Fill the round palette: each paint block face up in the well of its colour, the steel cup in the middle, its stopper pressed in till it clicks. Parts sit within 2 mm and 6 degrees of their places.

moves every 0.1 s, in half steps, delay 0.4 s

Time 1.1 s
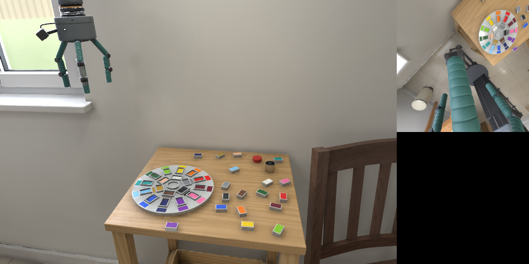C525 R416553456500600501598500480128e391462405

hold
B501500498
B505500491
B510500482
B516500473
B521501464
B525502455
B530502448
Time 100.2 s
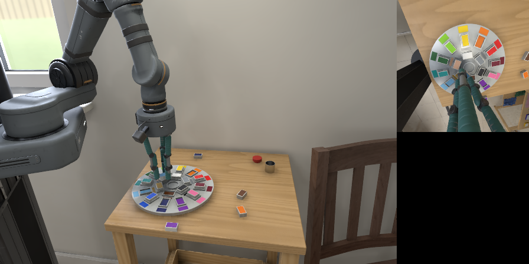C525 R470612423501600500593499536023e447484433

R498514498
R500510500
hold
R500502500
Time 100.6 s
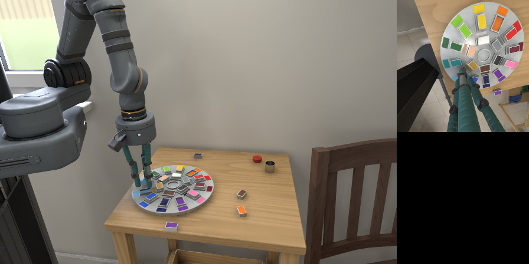C525 R459615418501600501595499533023e440486429

hold
hold
hold
R500502500
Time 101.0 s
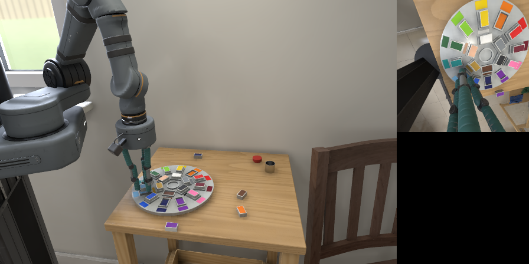C525 R459617418500600500595500532023e442487428

R498504500
R498508500
R500512500500500500510
R502510500498500500506
R500504500
hold
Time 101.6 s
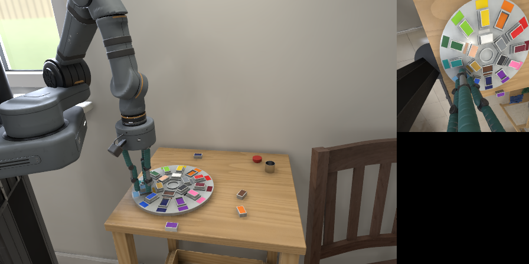C525 R459618418500600500595500532023e442488428

hold
hold
R502486498
R506470492
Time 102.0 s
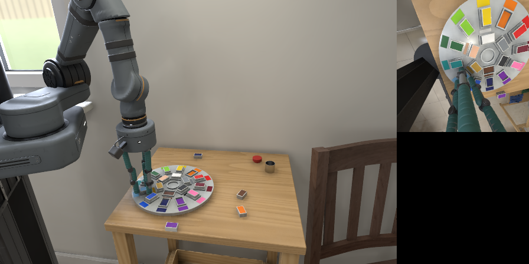C525 R459620418500600499595500532029e443489428

R517466471502510500500
R533472451502520500506
R542482437500524500500
R544492433500524500500
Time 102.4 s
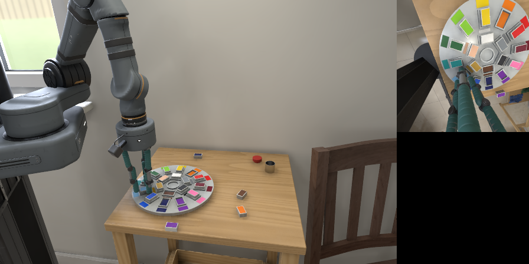C525 R459617417500600499595500532029e443488428

R542500433500524500500
R542504433500524500500
R544508435498526500500
R542514437498526500500
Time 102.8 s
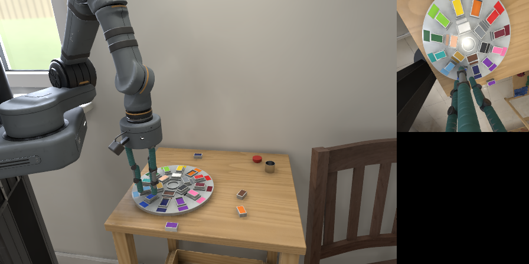C525 R465612409500600500598500521033e443486425

R536518443500524498500
R531522451500522498500
R521522467498516498500
R512518484498510498500
